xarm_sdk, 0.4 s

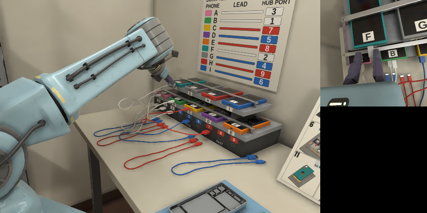R 836 -25 976, 61 -43 -67, -58 -81 -1, 24. Base. Camera -95 -330 1213, 88 33 -34, 37 -93 3
arm.set_servo_cartesian([836.4, -25.0, 976.1, -179.3, -48.2, -36.1])
arm.set_gripper_position(289)
base.move(0.0, 0.0, 0.0)

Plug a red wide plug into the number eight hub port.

arm.set_servo_cartesian([776.9, -36.9, 975.2, -179.6, -48.2, -34.6])
